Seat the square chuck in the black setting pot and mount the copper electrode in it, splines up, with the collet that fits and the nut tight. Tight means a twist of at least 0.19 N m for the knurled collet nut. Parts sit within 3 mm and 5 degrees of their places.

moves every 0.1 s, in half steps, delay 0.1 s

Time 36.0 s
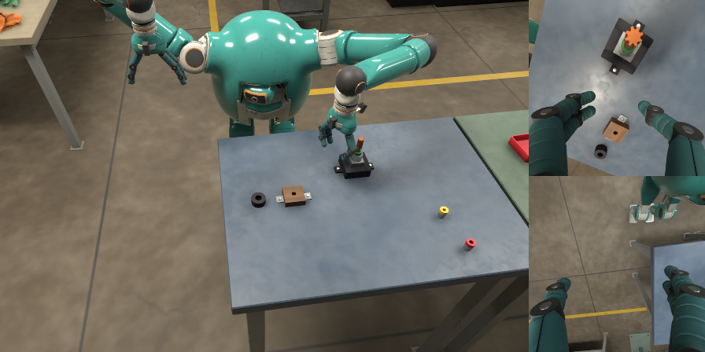C548 R422661490500600499600501506126t500425646i512574647m488574647e379624548 L546695448499600502553502415059t500539645i512462647m488462647e604644493

L407526462498518500500
L407526462498520500500
L407528462498520500500
L409526460498518502500
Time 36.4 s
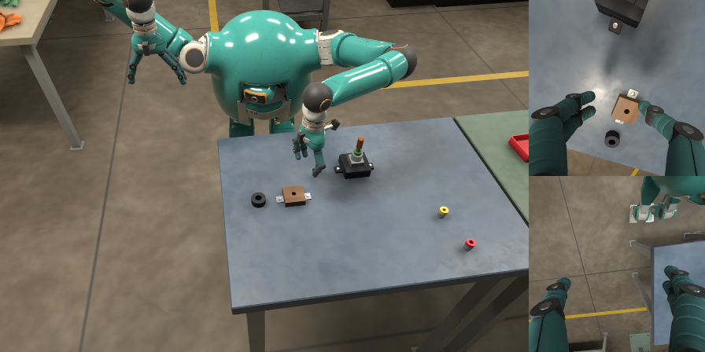C548 R422661490499600499600501506126t500425646i512574647m488574647e379624548 L526701439500600502540502409059t500539645i512462647m488462647e586646482

L407524462498518502500
L407526462498518500500
L409528462496518500500
L419530465496516502500
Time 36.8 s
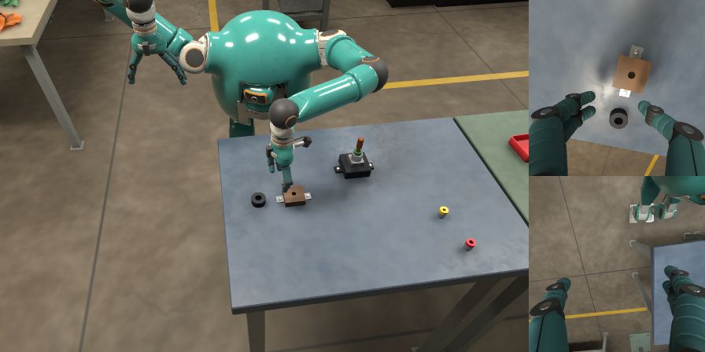C548 R422661490499600499600501506126t500425646i512574647m488574647e379624548 L506706430500600501528501404059t500539645i512462647m488462647e565651475

L432530470498514502500
L456528480498510500500
L477526490
L492516497
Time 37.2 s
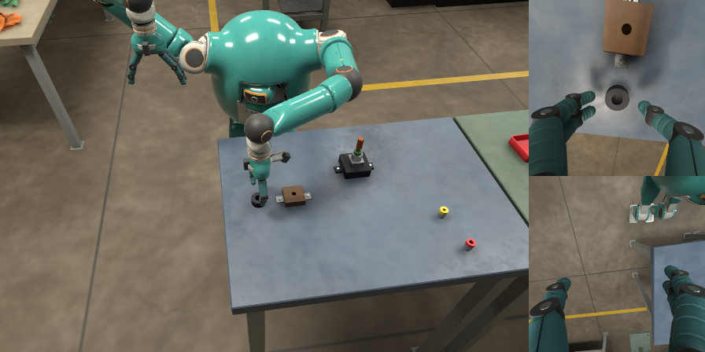C548 R422661490500600499600500506126t500425646i512574647m488574647e379624548 L495713426500600500520500402059t500539645i512462647m488462647e553656473

hold
hold
L500510498t500496500i500504500m500504500
L500520498t500495500i500505500m500505500
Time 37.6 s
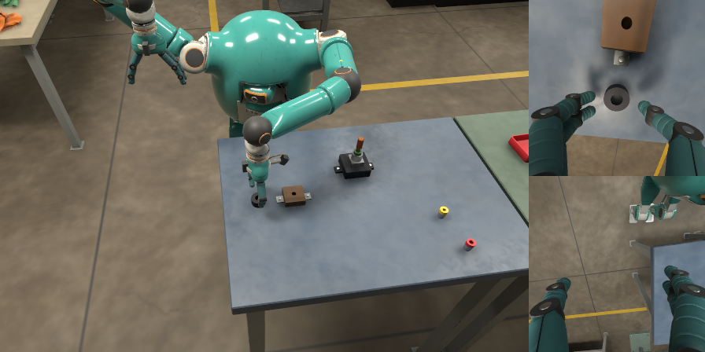C548 R422661490500600499600500506126t500425646i512574647m488574647e379624548 L495714426500600500521500402058t500538646i512463647m488463647e553656473

L502524498t500495500i500505500m500505500
L502522500t500495500i500505500m500505500
L500518500t500495500i500505500m500505500
L500514500t500495500i500505500m500505500
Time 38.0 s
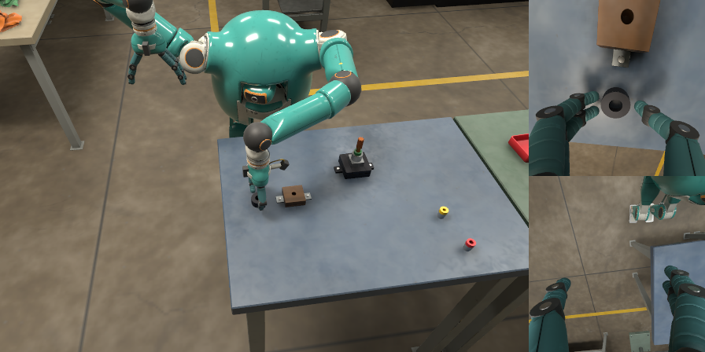C548 R422661490500600499600500506126t500425646i512574647m488574647e379624548 L495719425500600500521500402045t500532646i512469647m488469647e553659472

Lt500495500i500505500m500505500
Lt500495500i500505500m500505500
Lt500495500i500505500m500505500
Lt500499500i500505500m500501500
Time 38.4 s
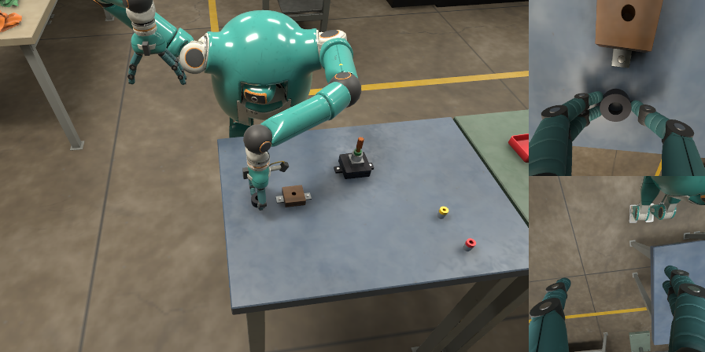C548 R422661490500600499600500506126t500425646i512574647m488574647e379624548 L495720425500600500521500402036t500527646i512474647m488473647e554659472

Lt500496499i500503499m500503499
Lt500491497i500506498m500507498
Lt500486495i500509497m500510497
Lm500510497
Lt500486496i500510497m500511497
Lt500487496
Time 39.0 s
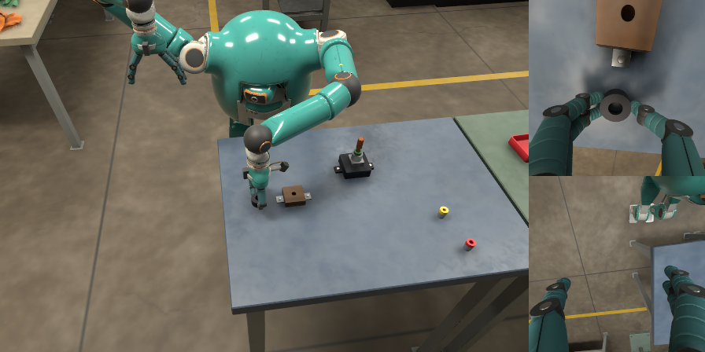C548 R422661490500600499600500506126t500425646i512574647m488574647e379624548 L495720425500600500521500402033t500525645i512475646m488474646e554659472

L500496500500498500500
L502476500500492500500
L504454502500484500500
L513440507500476500500
L527438512500470500500
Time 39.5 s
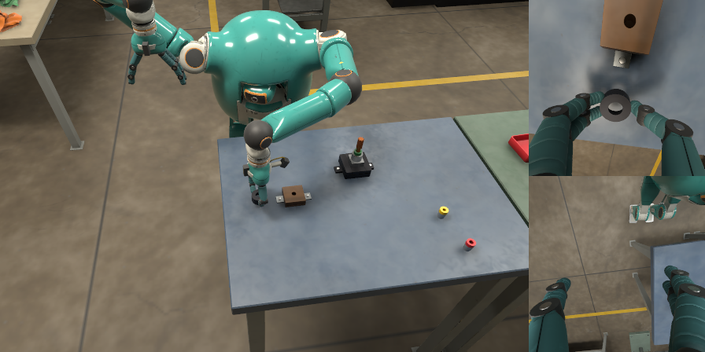C548 R422661490500600499600500506126t500425646i512574647m488574647e379624548 L496713426500600500529500404033t500525645i512475646m488474646e555655473

L541442518500466500500
L554452523502466500500
L570460530502462500500e576464521
L585464538502454500500e590462528
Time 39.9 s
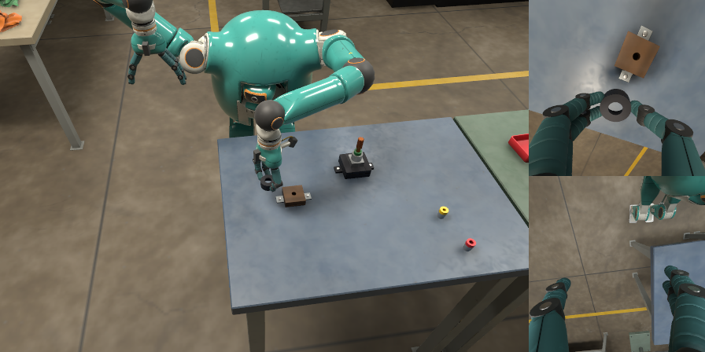C548 R422661490500600499600500506126t500425646i512574647m488574647e379624548 L506702430500600500552500414033t500525645i512475646m488474646e568647476

L598464545502448500500
L608464548502446500500
L610464548500444500500
L610464548502444500500
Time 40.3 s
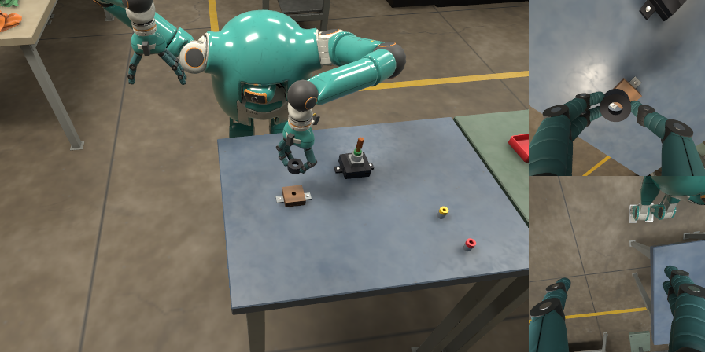C548 R422661490500600499600500506126t500425646i512574647m488574647e379624548 L528694440500600500580500441033t500525645i512475646m488474646e590641486

L610462550502444498500
L610464548502444498500
L608464548502444500500
L604468545502446500500e568494576
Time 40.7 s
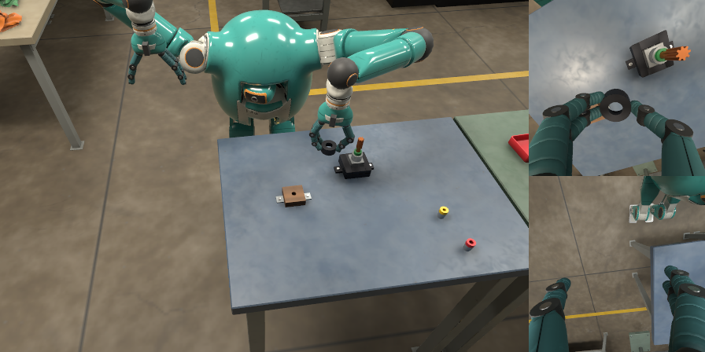C548 R422661490500600499600500506126t500425646i512574647m488574647e379624548 L551687451500600499598500479033t500525645i512475646m488474646e609639502

L589480538502456498500
L570494530502466498500
L545510518500480498500
L521518508
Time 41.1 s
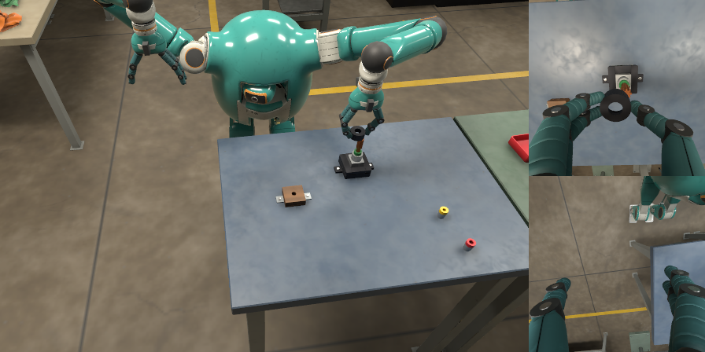C548 R422661490500600499600500506126t500425646i512574647m488574647e379624548 L569684459500600500600500509033t500525645i512475646m488474646e619640513

L506514503
L500504502502500500500
hold
L500500500
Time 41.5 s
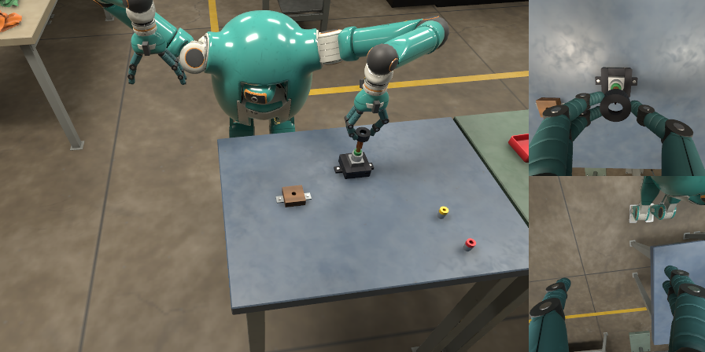C548 R422661490500600499600500506126t500425646i512574647m488574647e379624548 L570686459500600500599500511033t500525645i512475646m488474646e619641514

hold
hold
L498504500498500500500
L498510500496500502500
L500514500
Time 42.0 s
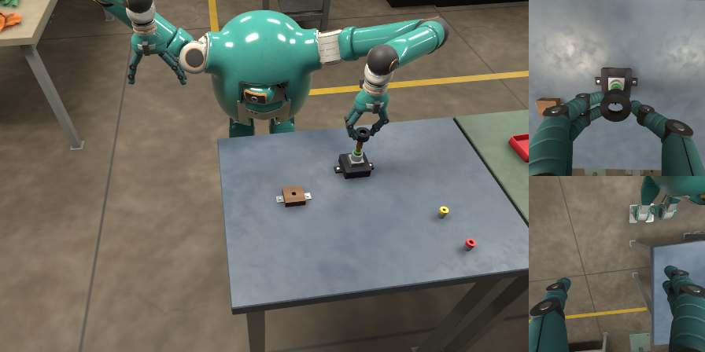C548 R422661490500600499600500506126t500425646i512574647m488574647e379624548 L570687459500600499599500511033t500525645i512475646m488474646e620641514

L502516498
L500518500
L500516500
L500510500
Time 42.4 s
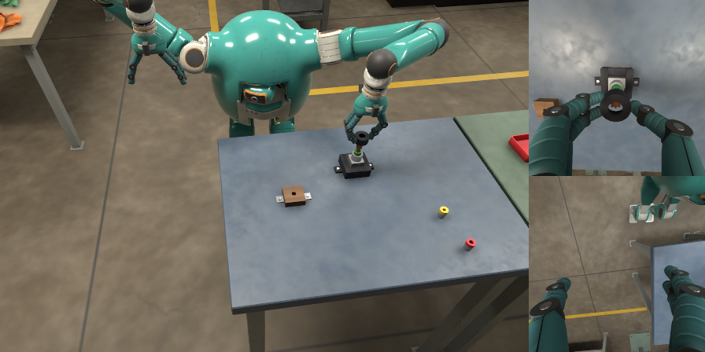C548 R422661490500600499600500506126t500425646i512574647m488574647e379624548 L570690459499600499599501511033t500525645i512475646m488474646e620642514

L500508500
L500508500
L500506500
L500504500
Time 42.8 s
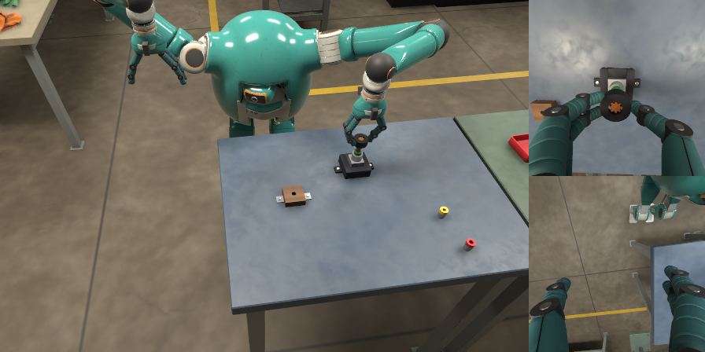C548 R422661490500600499600500506126t500425646i512574647m488574647e379624548 L570692459499600499599501511033t500525645i512475646m488474646e621643514

hold
hold
hold
L500508500
L500518500
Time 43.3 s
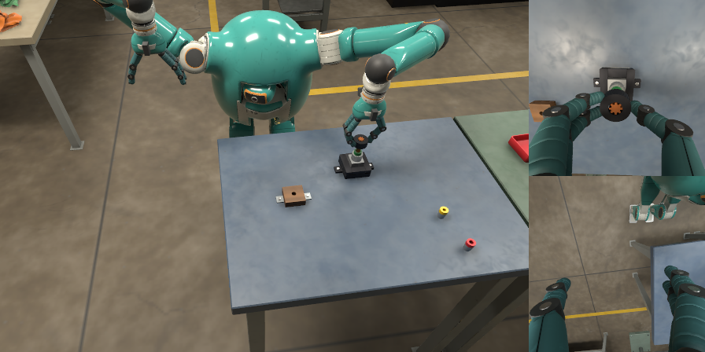C548 R422661490500600499600500506126t500425646i512574647m488574647e379624548 L570693459499600499599501511033t500525645i512475646m488474646e621643514

L500526500
L500528500
L500528502
L500526502
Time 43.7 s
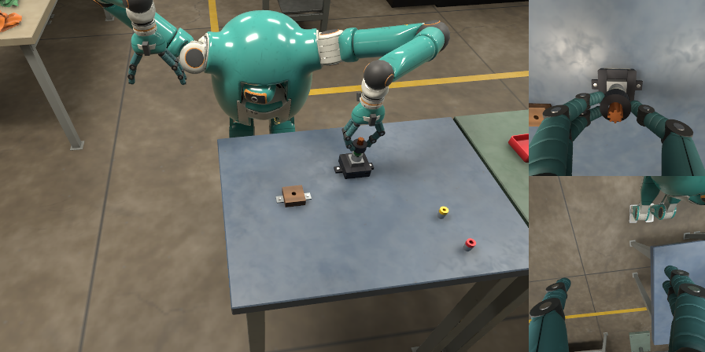C548 R422661490500600499600500506126t500425646i512574647m488574647e379624548 L570699459499600499599501511033t500525645i512475646m488474646e622645514

L500518500
L500512500
L500508500
L500506500
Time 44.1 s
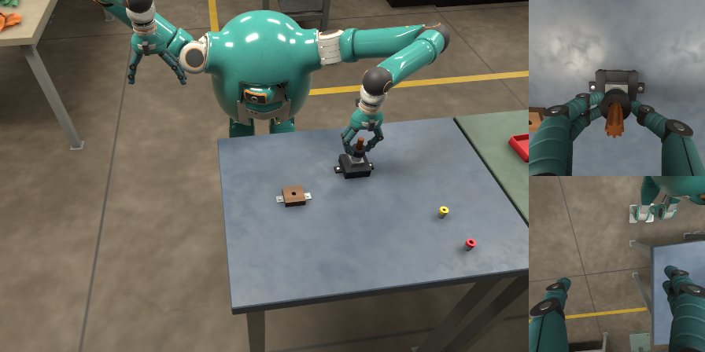C548 R422661490500600499600500506126t500425646i512574647m488574647e379624548 L570703459499600499599501511033t500525645i512475646m488474646e622646514

hold
hold
L500502500500548500500e500496502
L500502500500594500500
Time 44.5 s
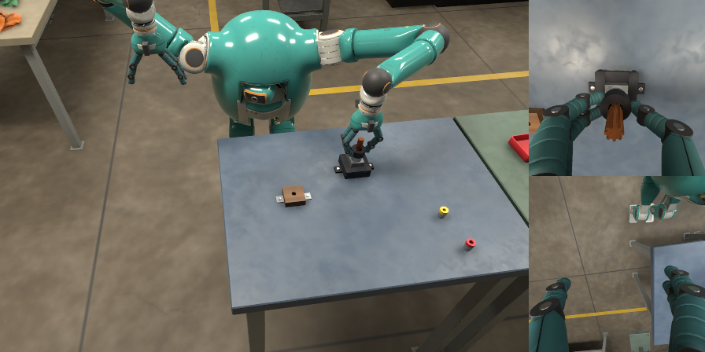C548 R422661490500600499600500506126t500425646i512574647m488574647e379624548 L570703459499600499600501497033t500525645i512475646m488474646e622645514

L500502498500612500500
L500502498498614500500
L500502500498616500500
L498502500500614500500e498502496
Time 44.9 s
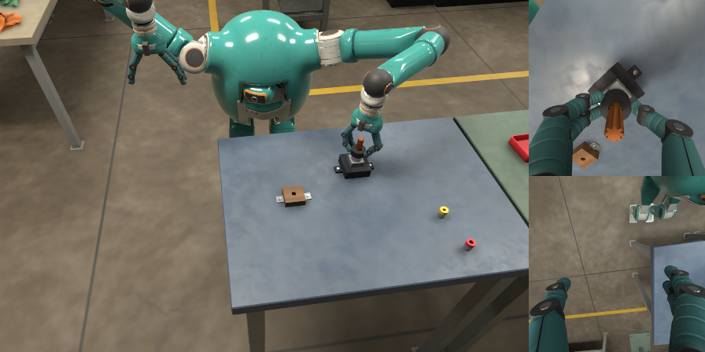C548 R422661490500600499600500506126t500425646i512574647m488574647e379624548 L570703459498600499564500424033t500525645i512475646m488474646e622647514

L498502500500614500500
L498502500500614500500
L498502502500614500500
L498502502498616500500e500502498
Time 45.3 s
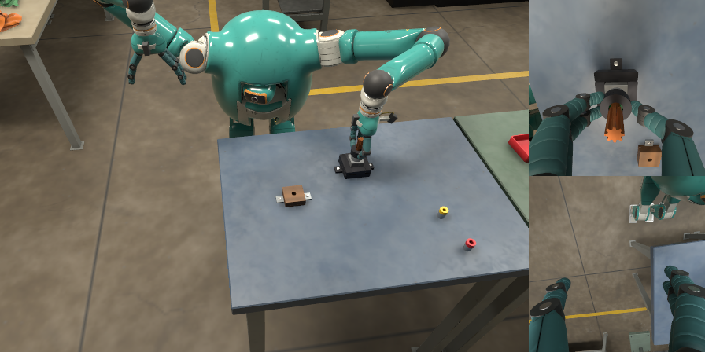C548 R422661490500600499600500506126t500425646i512574647m488574647e379624548 L570703459499600501486501401033t500526645i512475646m488475646e622649512

L498502502498616500500
L500502502500614500500
L500502502500614500500
L500502504500614500500e500500500
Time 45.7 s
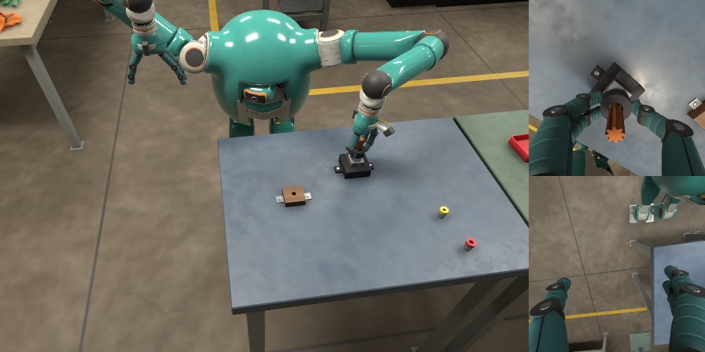C548 R422661490500600499600500506126t500425646i512574647m488574647e379624548 L570703459500600501416501446033t500526645i512475646m488475646e622650511

L500502504500614500500
L500502504500614500500
L500502504500616500500
L502502504500616500500
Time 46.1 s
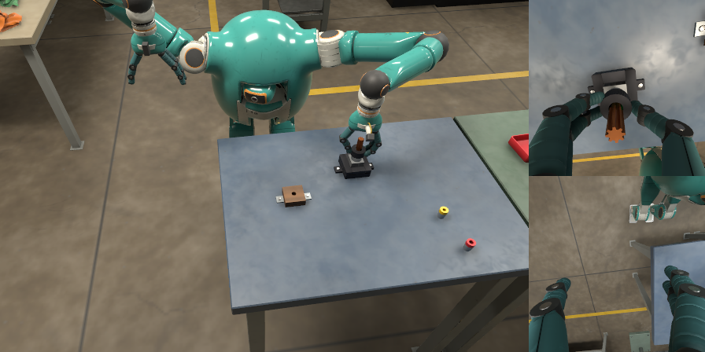C548 R422661490500600499600500506126t500425646i512574647m488574647e379624548 L569703459501600501404501527033t500526645i512475646m488475646e622651511

L502502504500614500500e502502502
L502502502500614500500
L502502502500614500500
L504502502500614500500
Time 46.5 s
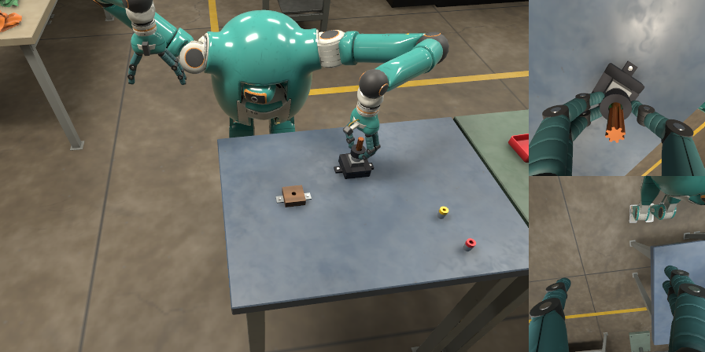C548 R422661490500600499600500506126t500425646i512574647m488574647e379624548 L569703459502600500457501590033t500526645i512475646m488475646e622652511

L504502502500614500500e505502506
L504502502500614500500
L504502500500614500500
L504502500500606500500
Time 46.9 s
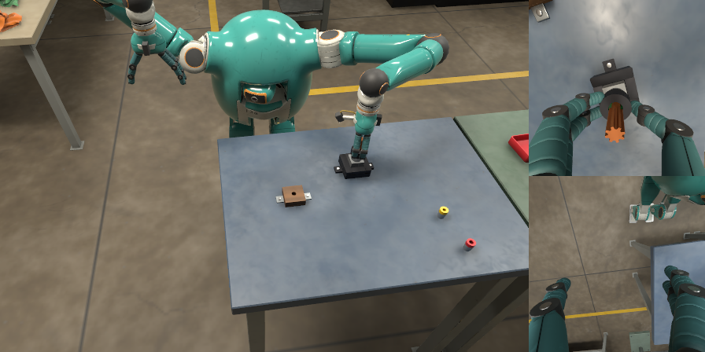C548 R422661490500600499600500506126t500425646i512574647m488574647e379624548 L570703460501600499539501592033t500525645i512475646m488475646e623653511

L502502500500568500500
hold
L502502500500504500500
hold
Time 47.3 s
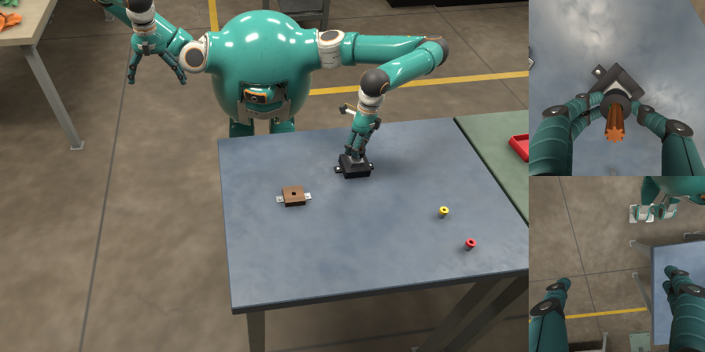C548 R422661490500600499600500506126t500425646i512574647m488574647e379624548 L570703460501600499565501576033t500525645i512475646m488475646e623654511

hold
Lt500491498i500508498m500508498
Lt500497499i500503499m500503499
Lt500501500i500499500m500499500
Lt500502500i500498500m500498500
Lt500503500i500497500m500497500
Lt500504500i500496500m500496500
hold
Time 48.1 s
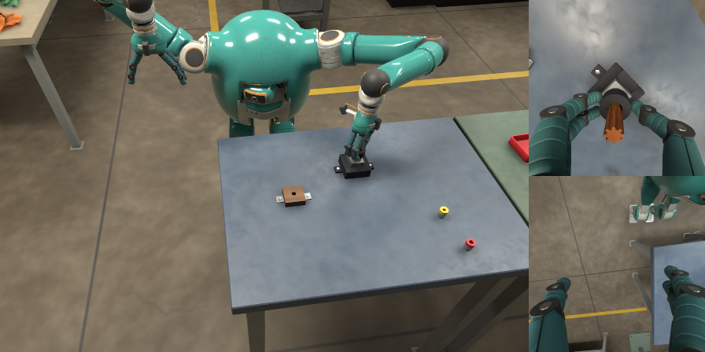C548 R422661490500600499600500506126t500425646i512574647m488574647e379624548 L570704460501600499565500576041t500529645i512471646m488471646e623654511

Lt500503500
L500500500500492500500e498492502
L498500500500452500500t500502500i500499500e498490502
L498498500500410500500
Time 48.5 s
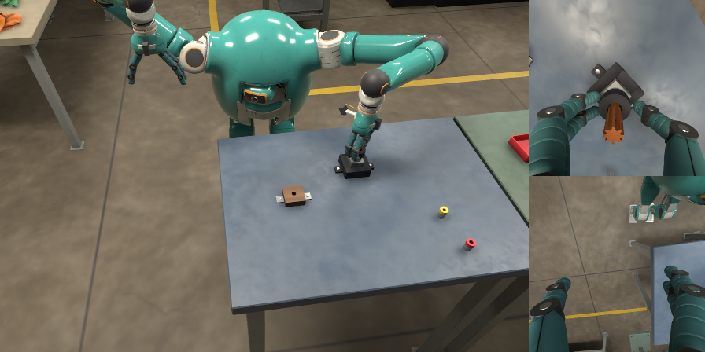C548 R422661490500600499600500506126t500425646i512574647m488574647e379624548 L570704460501600499553501585046t500532645i512469646m488469646e623653512

L498498500500392500500
L498500500500388500500
L498500500500386500500e496490500
L500500500502386500500
